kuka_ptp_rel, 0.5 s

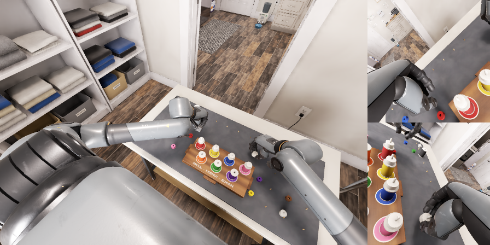R joints 28 38 -51 102 42 -52 6, 544 -50 98, 0 0 -100, 64 77 0, 16, tips 17 30 124, 25 63 124, 6 62 124, -13 42 56. L joints 5 55 -36 120 20 -58 46, 509 222 130, 0 0 -100, -99 15 0, 11, tips 17 -33 124, 25 -61 125, 6 -59 124, -13 -40 63. Torso joints 776. Camera 112 41 723, 50 34 -80, 55 -83 0

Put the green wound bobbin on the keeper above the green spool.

R: PTP_REL {A1 -3.70, A2 -4.65, A3 -3.57, A4 13.85, A5 -15.83, A6 -11.78, A7 15.99}
R: GRIP(1.1)
L: PTP_REL {A1 3.08, A2 -7.72, A3 2.30, A4 -10.80, A5 -7.58, A6 -6.65, A7 12.17}
L: GRIP(38.1)
L: SET_thumb({thumb_x 0.2, thumb_y 5.7, thumb_z 0.0})
L: SET_index({index_x 0.6, index_y -6.5, index_z 0.0})
L: SET_middle({middle_x 0.0, middle_y -7.5, middle_z 1.0})
L: SET_ring({ring_x 0.1, ring_y -0.7, ring_z 1.1})
